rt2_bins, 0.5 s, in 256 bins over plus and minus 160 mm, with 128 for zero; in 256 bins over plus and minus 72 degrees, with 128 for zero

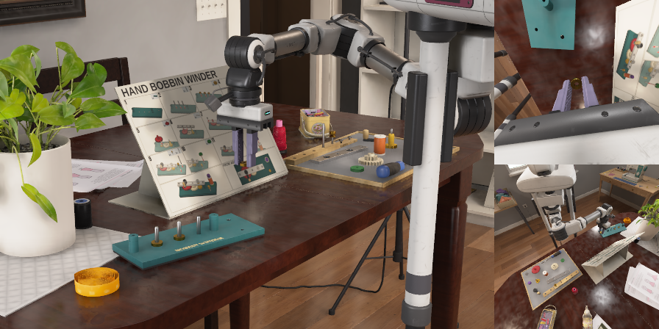R 402 405 124, 1 0 -100, 84 54 1, 21. Base. Camera -1139 999 583, 90 -35 -27, -37 -93 -1

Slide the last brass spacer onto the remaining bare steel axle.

0 71 200 108 128 128 132 255 128 128 128
